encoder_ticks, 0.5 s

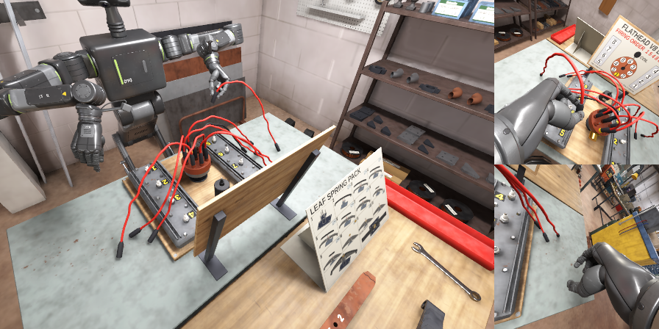R joints 95 57 -87 115 57 -101 80, 466 -310 213, -9 -15 -98, 87 -50 0, 17, tips 15 24 125, 15 70 126, 6 43 74, -10 40 66, -22 39 60. L joints 114 70 -101 136 58 -60 142, 447 178 304, 40 -72 -56, -75 -61 26, 2, tips 16 -35 123, 16 -59 126, 7 -45 63, -10 -43 56, -22 -42 51. Torso joints 326. Base. Camera 1198 -337 764, -53 50 -68, 66 75 5
3128,2699,1061,3358,2694,901,2953,17,15,24,125,15,70,126,6,43,74,-10,40,66,-22,39,60,3347,2847,899,3591,2712,1362,3662,2,16,-35,123,16,-59,126,7,-45,63,-10,-43,56,-22,-42,51,326,0,0,2048

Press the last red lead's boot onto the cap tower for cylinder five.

3125,2699,1059,3358,2691,904,2955,18,15,24,125,15,70,126,6,43,74,-10,40,65,-21,39,59,3180,2462,909,3520,2458,1036,3896,0,18,-67,107,24,-23,105,7,-45,63,-10,-43,56,-21,-42,51,328,0,0,2048
